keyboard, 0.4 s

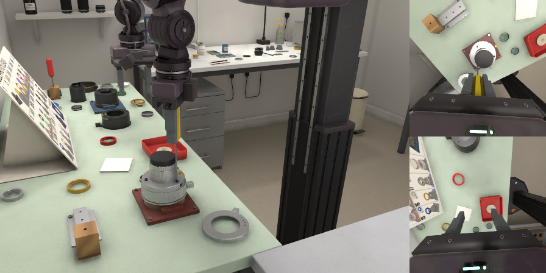R -191 289 980, -1 100 0, 92 1 40, 62. L -59 292 675, 0 100 0, 21 0 98, 20. Base. Camera 471, 0 40 92, 100 -1 0

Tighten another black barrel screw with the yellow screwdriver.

L> d1 f1 s3 q51 x20
